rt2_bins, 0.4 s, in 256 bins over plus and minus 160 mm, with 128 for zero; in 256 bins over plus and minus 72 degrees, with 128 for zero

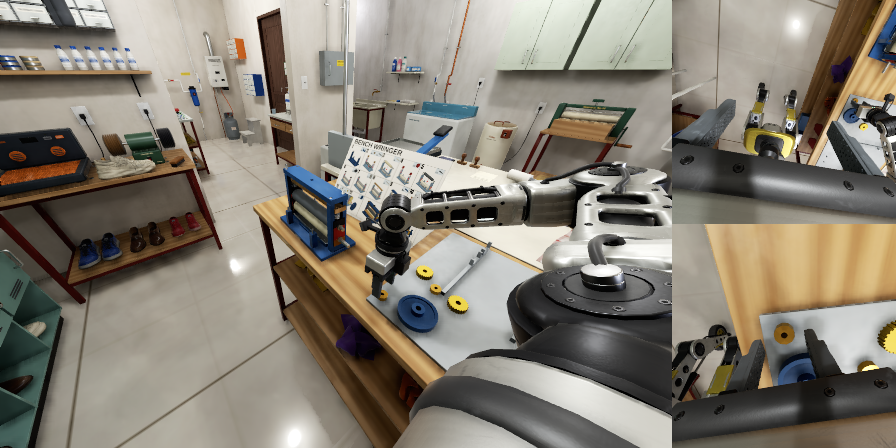R 317 -385 57, 0 0 -100, 11 -99 0, 48. L 403 15 531, 0 0 -100, 0 -100 0, 110. Base. Head -40 34. Camera 108 -57 493, 63 -53 -56, -64 -77 0

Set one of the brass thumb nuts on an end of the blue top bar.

0 128 127 110 128 128 127 143 128 128 128 128 128 128 0 128 128 128 128 128
